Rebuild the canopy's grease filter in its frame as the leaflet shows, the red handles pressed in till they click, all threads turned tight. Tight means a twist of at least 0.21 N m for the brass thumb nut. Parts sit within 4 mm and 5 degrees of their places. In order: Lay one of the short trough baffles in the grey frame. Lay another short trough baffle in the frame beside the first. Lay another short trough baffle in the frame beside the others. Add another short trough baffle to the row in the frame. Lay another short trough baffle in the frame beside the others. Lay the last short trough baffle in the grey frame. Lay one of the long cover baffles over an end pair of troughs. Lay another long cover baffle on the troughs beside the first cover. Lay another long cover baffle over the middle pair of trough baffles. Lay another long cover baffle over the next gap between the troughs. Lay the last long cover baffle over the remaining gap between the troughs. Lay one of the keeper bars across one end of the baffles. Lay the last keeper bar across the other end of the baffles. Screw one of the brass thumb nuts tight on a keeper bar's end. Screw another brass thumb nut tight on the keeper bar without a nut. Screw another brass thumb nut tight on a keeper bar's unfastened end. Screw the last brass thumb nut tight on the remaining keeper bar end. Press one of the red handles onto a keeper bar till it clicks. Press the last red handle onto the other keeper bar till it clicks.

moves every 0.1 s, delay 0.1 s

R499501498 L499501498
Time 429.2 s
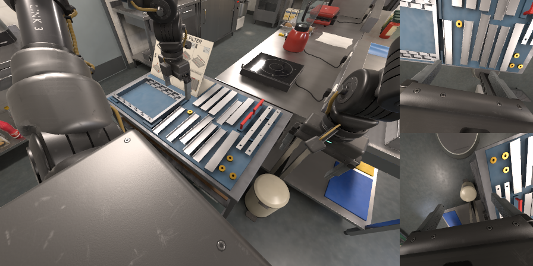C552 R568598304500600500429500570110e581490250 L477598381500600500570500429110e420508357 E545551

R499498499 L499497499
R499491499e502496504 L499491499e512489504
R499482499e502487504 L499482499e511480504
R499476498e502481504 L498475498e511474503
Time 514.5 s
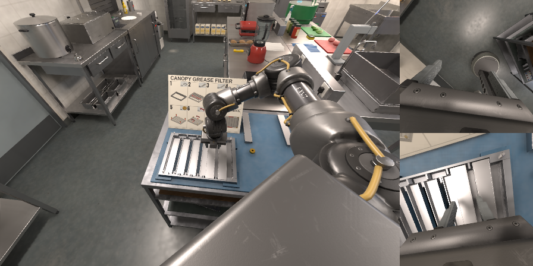C548 R516661373503596526599500489046e565563368 L349598241500600500582500557110e362508184 E465548

R544494525507500499497e542492490
R550498528507500499500
R552500529507500499500
R552500529508500499500
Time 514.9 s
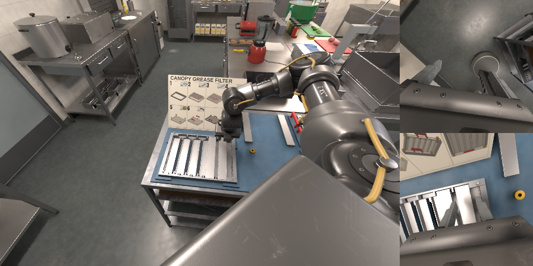C548 R534657384504594535599500489043e581560364 L349598241500600500582500557110e362508184 E465548

R551499530509500499500
R551499532509500499500
R548499534509500500500e537498475
R546500538509500500500
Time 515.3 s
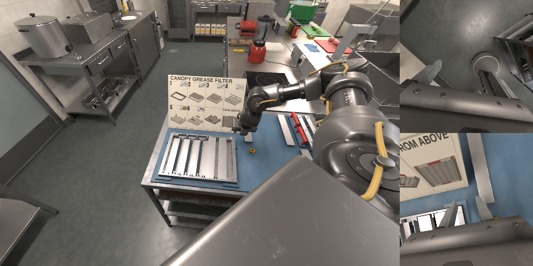C548 R555657396506589545599499489043e601560355 L349598241500600500582500557110e362508184 E465548

R536500540508500500500
R524500541506500499500
R511502539505500499500
R505508534504499500500
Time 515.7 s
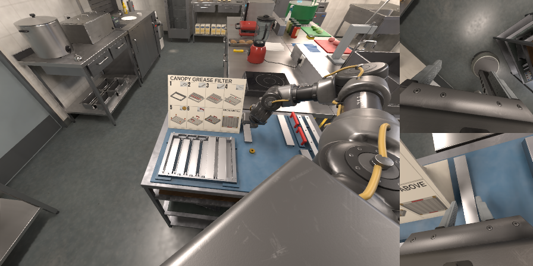C548 R569657413506584554599500489043e608560349 L349598241500600500582500557110e361508184 E465548

R502513524503499500500
R500516511502500500500
R499514503
R499508499
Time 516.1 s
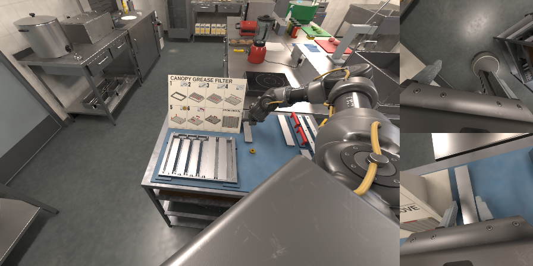C548 R570663421507582557599500489043e604563352 L349598241500600500582500557110e362508184 E465548

hold
hold
hold
R500509500
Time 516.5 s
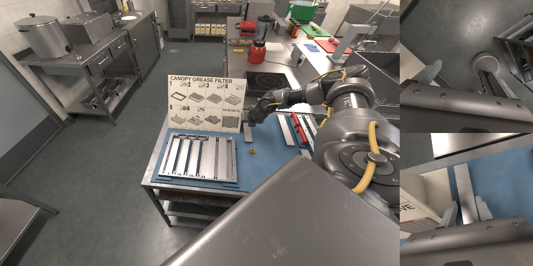C548 R570664421506582557599500489043e603564352 L349598241500600500582500557110e362508184 E465548

R500517501
R500520501
R500517500
R500510500
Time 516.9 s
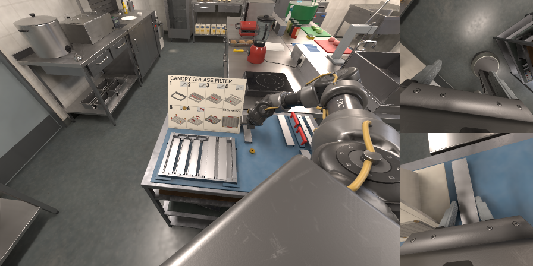C548 R570670421506582557599500489043e601567354 L349598241500600500582500557110e361508184 E465548

R500504499
hold
hold
hold
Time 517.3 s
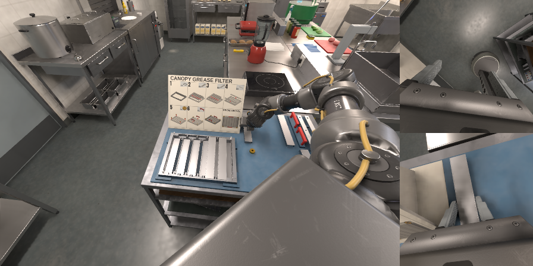C548 R570672421506582557599500489043e600568354 L349598241500600500582500557110e362508184 E465548

R500500500500500500460
R500500500500500500460
R500499500500500500460
R500499500500500500460
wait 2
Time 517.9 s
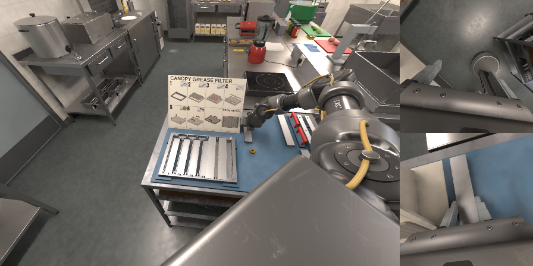C548 R570672421507582557599500489039e600568354 L349598241500600500582500557110e362508184 E465548

R501493500e503494499
R504481499e511487495
R506472496e517484491
R507471491
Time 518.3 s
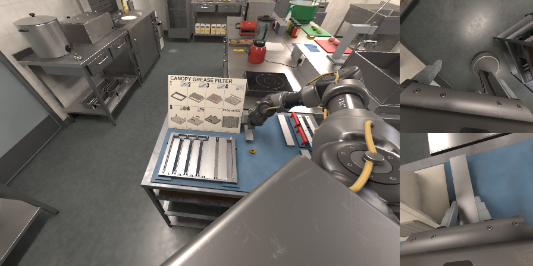C548 R570669421506582557599500489039e602566353 L349599241500600500582500557110e362508184 E465548

R503476481
R498485468
R494492455501500500500
R491497447
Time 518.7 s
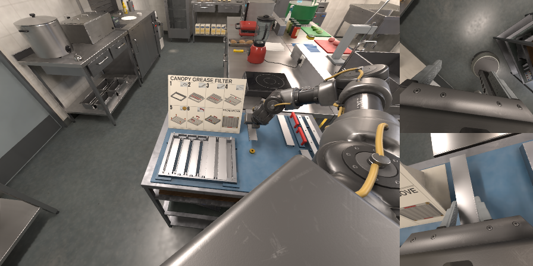C548 R571659411506582557599500489039e610561348 L349599241500600500582500557110e361508184 E465548

R489500443
R486501442
R480501444500500500500
R471501449e474505521
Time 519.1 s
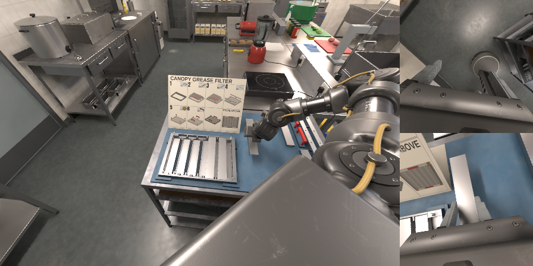C548 R567658391506581558599500489039e615561343 L349599241500600500582500557110e361508184 E465548

R465501459e454509535
R462501472e434513543
R462502480500500499500e416515545
R460501486e395508543
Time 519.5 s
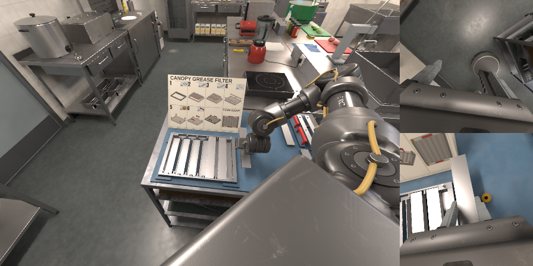C548 R552658372505581558599501489039e600564354 L349598241500600500582500557110e362508184 E465548

R457500491501500499500e378494536
R455499496502501499500e377486523
R449498499e386482508
R444498499e400481495
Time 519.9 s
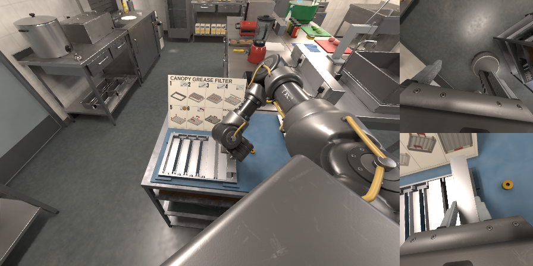C548 R535659368505581559599501490039e557564369 L349599241500600500582500557110e362508184 E465548

R440499499501500499500e415484489
R442499499e430485483
R446501499501500500500e445490483 Le499497500
R455504498
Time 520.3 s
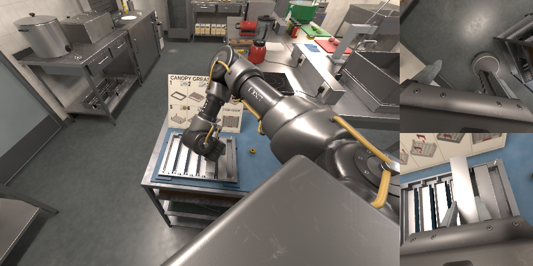C548 R511657368507580560599500489039e522556365 L349597241500600500582500557110e362507184 E465548

R469506499
R484511499
R495508500
hold
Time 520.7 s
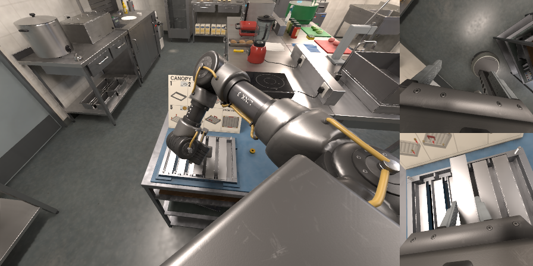C548 R501661368507580560599500489039e511559361 L349599241500600500582500557110e362508184 E465548

hold
hold
hold
R499505500
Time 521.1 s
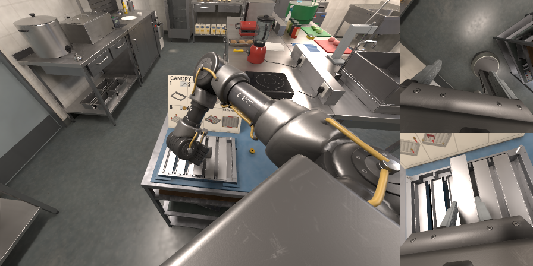C548 R500662368506580560599500489039e510559361 L349598241500600500582500557110e362508184 E465548

R500510500
R500511499
R500507498
R500505498498500500500
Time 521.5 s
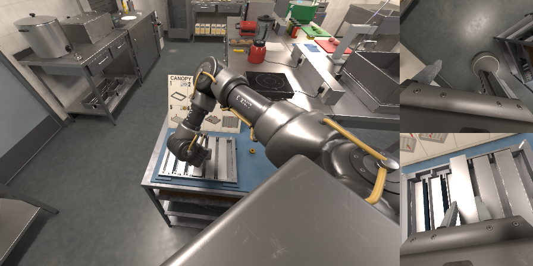C548 R500665368507580560599500489039e510562361 L349598241500600500582500557110e362508184 E465548

R500505499497500500500
R500506500497500500500
R500507500
R500505500499500500500
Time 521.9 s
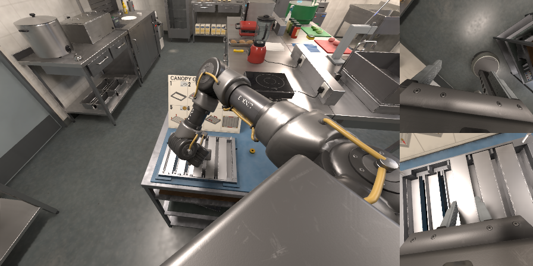C548 R500668367507582557599500489039e512563362 L349598241500600500582500557110e362508184 E465548

R500502500
hold
hold
R500500500500500500510
R501500500500500500507
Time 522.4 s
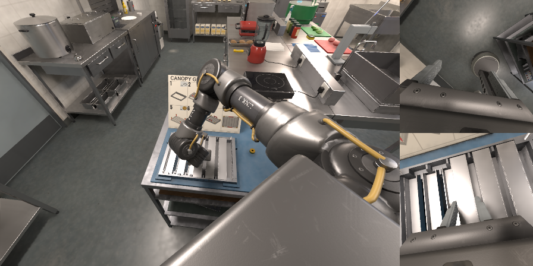C548 R500669367507582557599500489039e513564362 L349598241500600500582500557110e362508184 E465548

hold
hold
R500494501
R500485501
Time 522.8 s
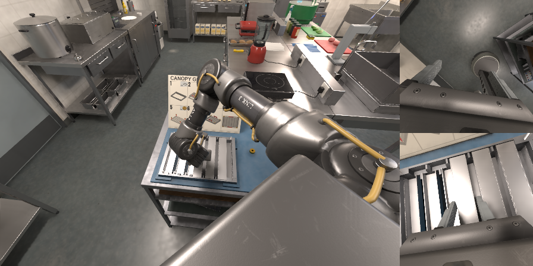C548 R500669367507582557599500489046e513564362 L349598241500600500582500557110e362508184 E465548

R506480503
R517483506499500500500
R530489512497500501500
R542495518496500501500e576498520
